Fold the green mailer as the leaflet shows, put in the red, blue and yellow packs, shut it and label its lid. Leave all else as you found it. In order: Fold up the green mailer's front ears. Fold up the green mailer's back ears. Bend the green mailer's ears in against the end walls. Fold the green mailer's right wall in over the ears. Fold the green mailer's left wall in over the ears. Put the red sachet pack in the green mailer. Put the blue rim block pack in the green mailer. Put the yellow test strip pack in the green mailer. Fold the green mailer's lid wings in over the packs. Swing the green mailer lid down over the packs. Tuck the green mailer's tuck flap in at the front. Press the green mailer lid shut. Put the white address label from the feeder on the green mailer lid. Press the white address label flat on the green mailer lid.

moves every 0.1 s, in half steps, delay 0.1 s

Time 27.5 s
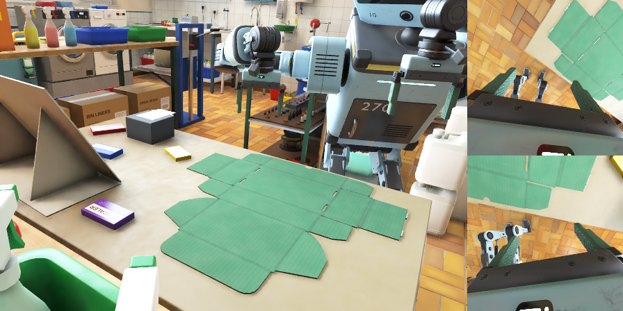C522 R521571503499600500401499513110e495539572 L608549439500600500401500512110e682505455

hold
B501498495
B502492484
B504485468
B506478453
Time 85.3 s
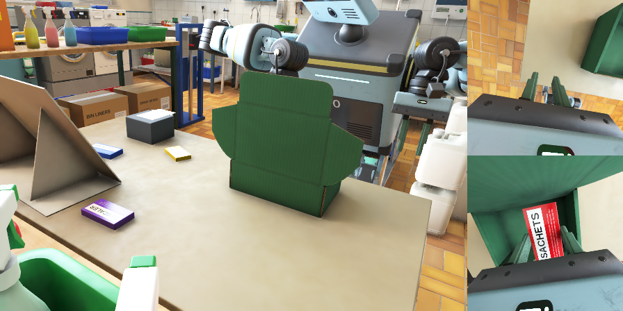C522 R526574445489598482413500550057e488518518 L604569431491598486415500553028e685518434

hold
R501530502
R501562502
R498584501
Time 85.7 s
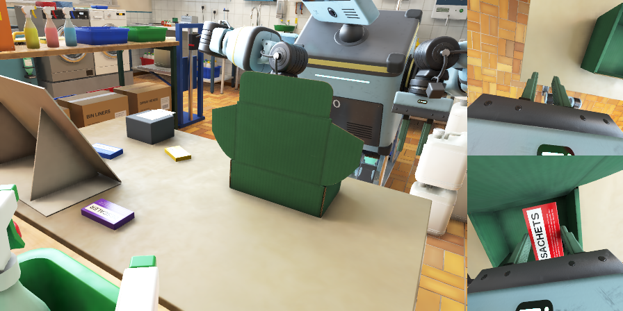C522 R526581446489598483413499550057e487522518 L604569431490598485415500553028e685518434

R499588498e499540492
R500582500e499536494
R502566499e500530496
R501540502
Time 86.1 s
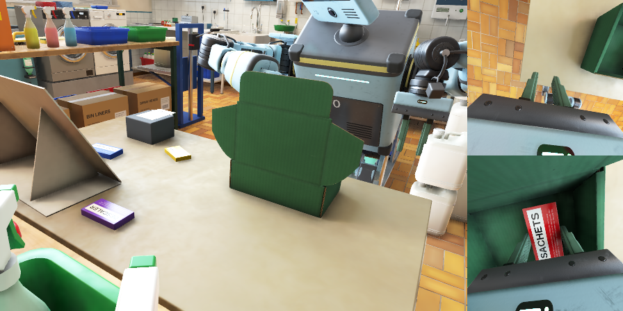C522 R525597446489598483413499550057e487528516 L604568431490598485415500553028e685518434

R500518500499500498510
hold
R500502500500500500500
hold
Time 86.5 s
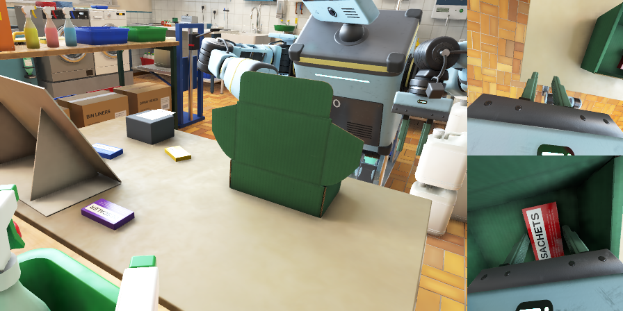C522 R525601446490598482413500550067e487531516 L604569431491598486415500553028e685518434

hold
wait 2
R500468500
R500434500
R500404500
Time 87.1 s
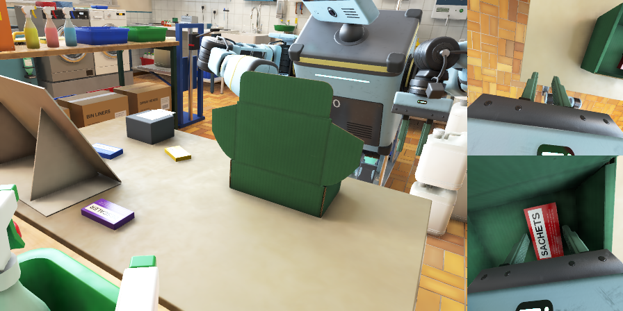C522 R526594446490598482413500550067e486528517 L604569431491598486415500553028e685518434

R494388502e501440513 Le500500500
R472392516499510503500e489440529
R447414534500520504500e475452543
R417454551500530504500e458474560
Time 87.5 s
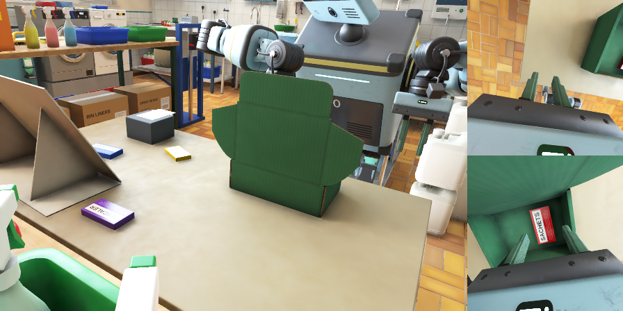C522 R520572450487598482417499556067e484516523 L604569431490598486415500553028e685518434

R397486560498538505500e450490570
R389504566499542507500e446502578
R388506568499542507500e454500579
R388504568499542507500
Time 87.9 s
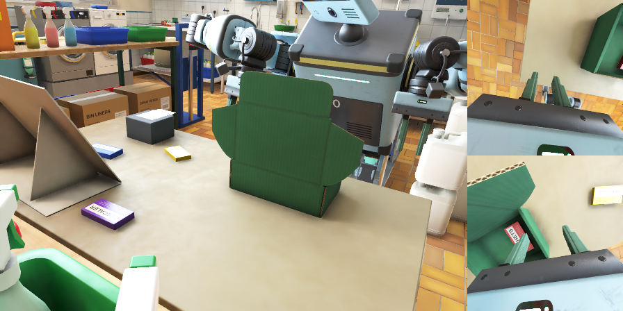C522 R500570462479597486435497576067e476515535 L604568431490598485415500553028e686518434

R390502567499542507500
R391504565498542505500
R387506562498542505500e475512572
R383506553499542507500e482508560
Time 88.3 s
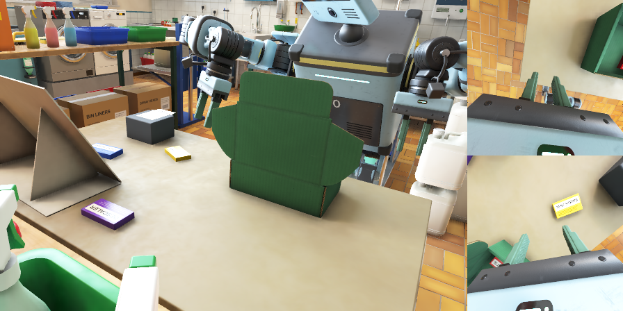C522 R476571478471595492462497592067e468517553 L604568431490598486415499553028e686518434

R379504537499542507500e489510540
R376508521499542507500e494512520
R372510507499542507500e498510496
R372510497499542507500e503508472
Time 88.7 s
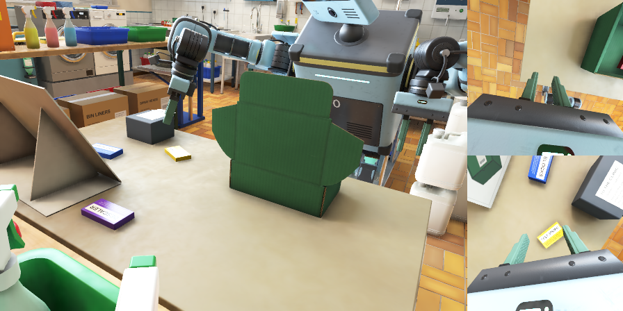C522 R446573486465594502498496600067e465520562 L604569431490598485415500553028e686518434

R376510491497542508500e507508460
R383510487497538508500
R390508487498534505500
R403510488498530505500
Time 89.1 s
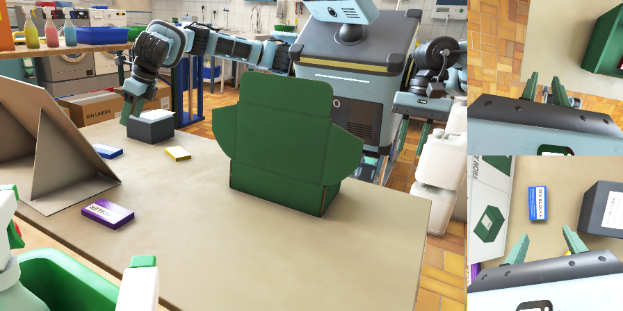C522 R423575486463592511524498597067e466522555 L604568431491598485415500553028e685518434

R418508487498526505500
R446504491498518505500
R478502494
hold
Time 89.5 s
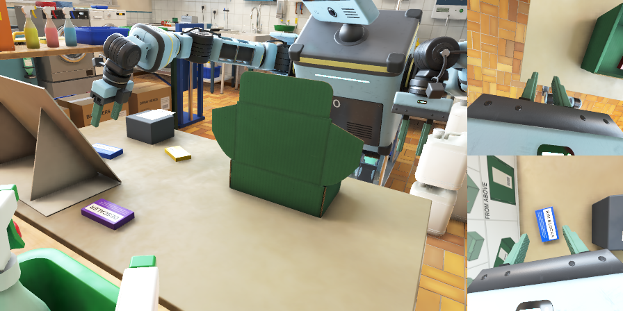C522 R408576485463591517540500591067e470526541 L604569431491598485415500553028e685518434

hold
hold
hold
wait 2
R501500497
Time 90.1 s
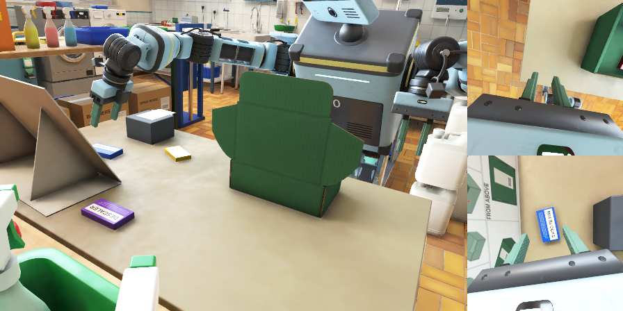C522 R408576485463591516540500592067e470526541 L604569431491598485415500553028e685518434

hold
R502500499
hold
hold
R497520503500502500500
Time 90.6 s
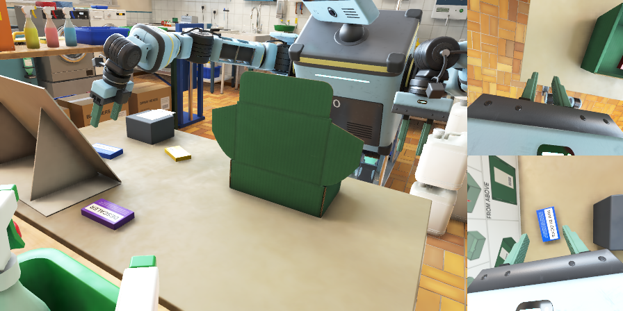C522 R408576485463591516540500592067e470526541 L604569431491598485415500553028e685518434

R495542509500504500500
R490568513500508500500
R489580516500508500500e496532502
R490576513500506500500e498528496
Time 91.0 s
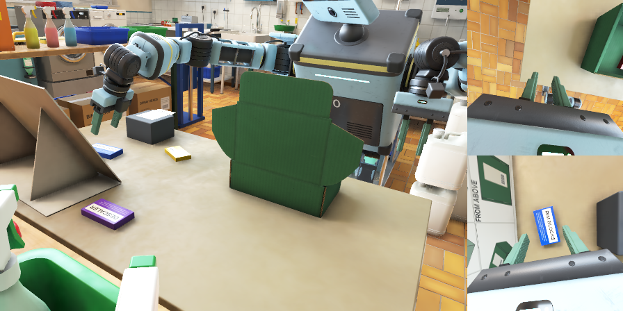C522 R407584487463591518543500590067e470530541 L604568431490598485415500553028e685518434

R492560508500504500497
R495546504
R494534502
R496518502500500500497
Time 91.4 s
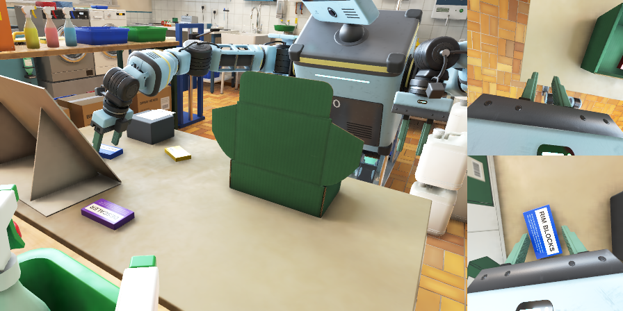C522 R405598489464591519546500589065e470536540 L604569431491598486415500553028e685518434

R500506500
R500500500500500500497
R500500500
R500500500500500500497
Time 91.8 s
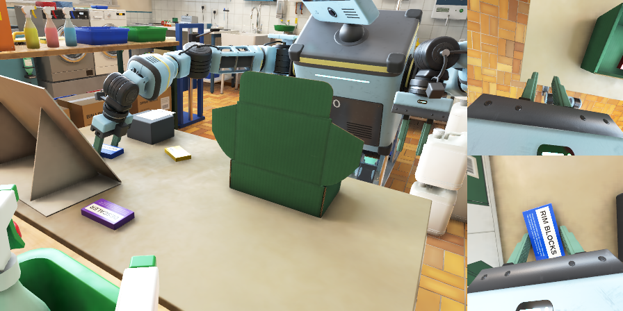C522 R405601489464591519546500589059e470538540 L604568431490598485415500553028e685518434

hold
R500500500500500500497
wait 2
R500496500
R504470498
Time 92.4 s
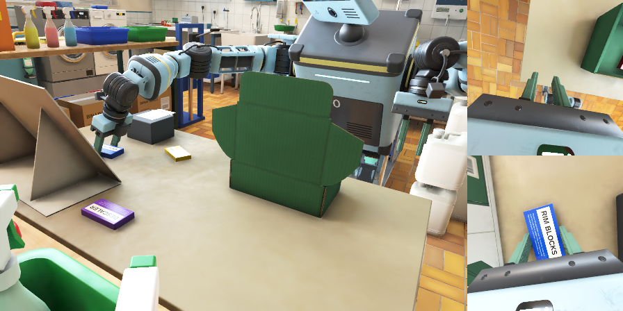C522 R405601489464591519546500589055e470538540 L604569431491598485415500553028e685518434

R509436496
R513402494
R522386495500498500500
R546404495500490500500
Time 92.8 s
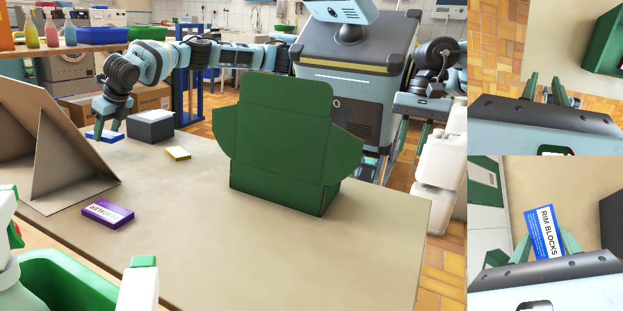C522 R408582488464591518545500589055e469529543 L604569431491598486415500553028e685518434

R569434498500482500500
R584460503500476500500
R596480504500470500500
R607496506502468499500
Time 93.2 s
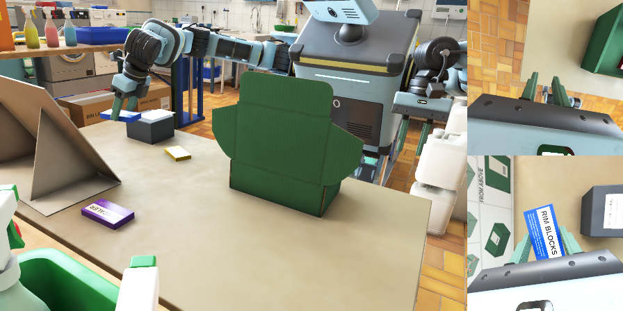C522 R425572487460591511529501596055e466523555 L604569431490598486415500553028e685518434

R618500506502466499500
R627500502501462497500
R629500496501460497500e499490513
R629502486502460499500e504486494
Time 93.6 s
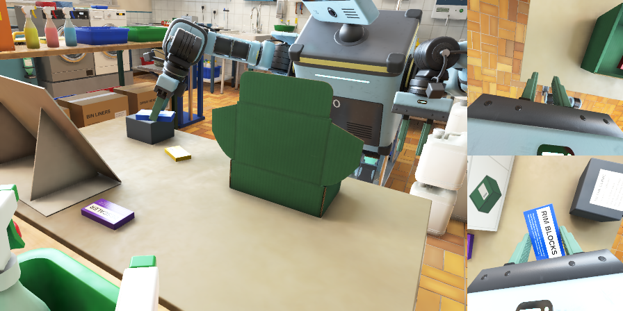C522 R452571486459591501501500600055e465522562 L604568431491598486415500553028e686518434

R626504469502460499500e508488473
R624504455499460498500e514492448
R621504441499462498500e521492432
R616506435501462497500e528492423
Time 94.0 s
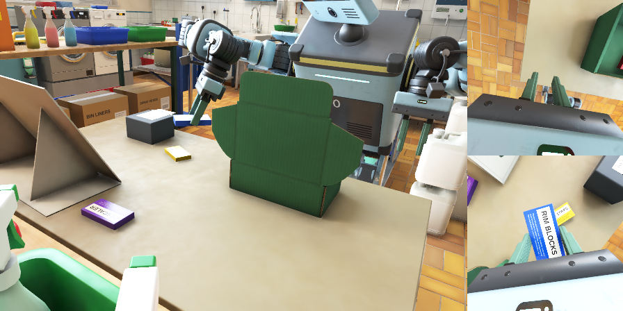C522 R475571478460591490475500597055e466520556 L604568431491598485415500553028e685518434

R612508432502460499500e535488419
R611506430500460500500e539492420
R611504430499462498500e546496419
R612502432499462498500e551498421
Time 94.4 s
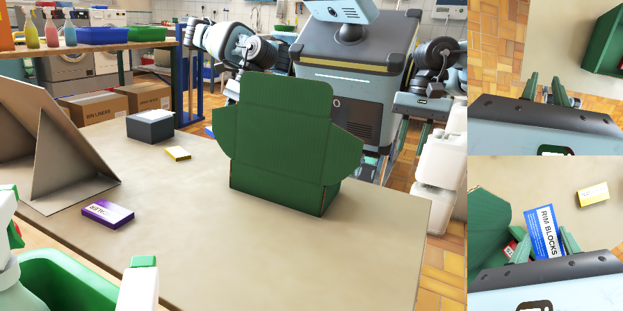C522 R502573460466591478445500584055e476518534 L604569431491598485415500553028e685518434

R612502432500462500500e554502424
R612502432499462498500e561502425
R612504432499462498500e566502430
R608504433498462501500e568504436
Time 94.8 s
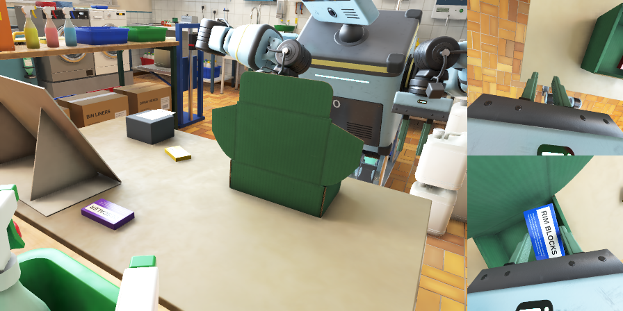C522 R523573446473592470426500567055e485518521 L604569431491598485415500553028e685518434

R590502446498468501500e560506448
R566502461499476498500e542506466
R534500479499488498500e520506485
Re505504496
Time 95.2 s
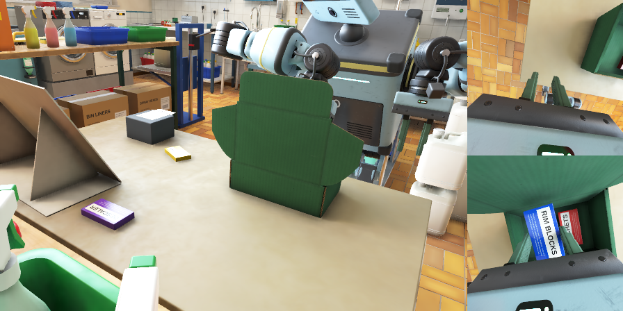C522 R541574435480592465413500550055e498519509 L604569431491598486415500553028e685518434

hold
hold
hold
hold
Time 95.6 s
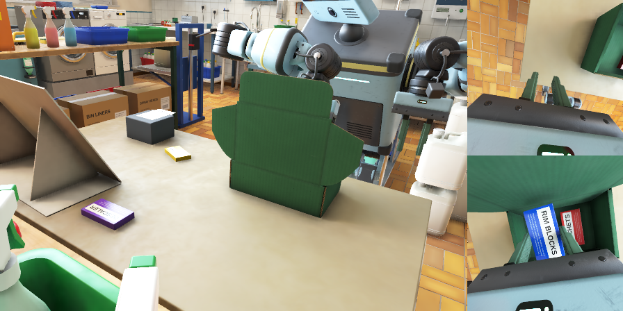C522 R541574435480591465413500550055e498519509 L604569431491598485415500553028e685518434

R500528500
R500560500
R500584500e500538491
R500590500
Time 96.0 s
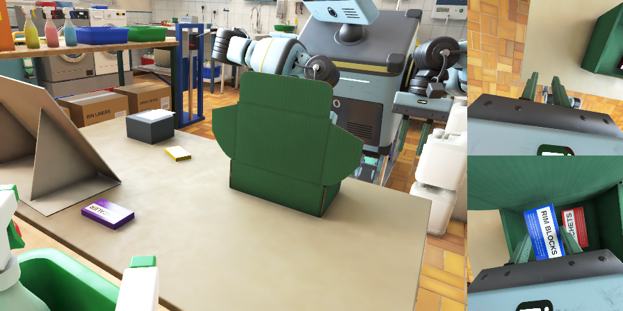C522 R541585435479591465413500550055e498525508 L604569431491598486415500553028e685518434

R501582502
R500566500
R500540500
R500516500500500500510
